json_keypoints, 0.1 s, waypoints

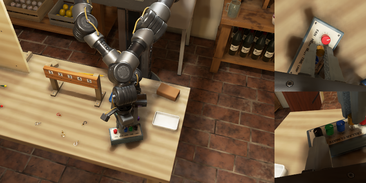R 674 221 49, 89 32 -33, 33 -94 0, 0. L 732 173 70, 9 -9 -99, -74 -67 0, 15. Camera 1352 413 1106, -62 -17 -77, -27 96 1
{"right": {"points": [566.8, 183.0, 88.8, 670.2, 230.5, 49.3, 676.9, 211.7, 49.2]}, "left": {"points": [721.7, 184.1, 188.7, 719.2, 161.4, 69.5, 745.0, 185.0, 69.7]}}

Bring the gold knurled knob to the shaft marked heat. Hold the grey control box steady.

{"right": {"points": [568.1, 182.2, 84.9, 670.9, 229.8, 44.3, 677.7, 211.0, 44.2]}, "left": {"points": [723.4, 183.6, 186.2, 715.7, 156.3, 67.0, 751.4, 189.8, 67.1]}}
